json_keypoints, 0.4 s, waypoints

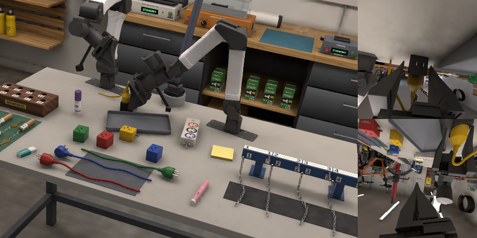R 283 -126 189, 0 90 -43, -93 -16 -33, 0. L 191 -83 27, 28 -72 -63, 93 36 1, 58. Camera 1614 781 819, -81 -37 -45, -47 87 13
{"right": {"points": [282.7, -234.1, 241.1, 292.2, -124.4, 192.3, 273.6, -127.6, 185.7]}, "left": {"points": [157.3, 4.1, 103.2, 227.6, -68.5, 27.5, 154.3, -96.5, 26.9]}}

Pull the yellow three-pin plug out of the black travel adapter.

{"right": {"points": [284.3, -237.4, 245.9, 294.7, -128.0, 196.7, 276.0, -130.9, 190.2]}, "left": {"points": [151.4, 23.5, 141.9, 223.6, -52.0, 71.0, 150.6, -80.5, 70.3]}}
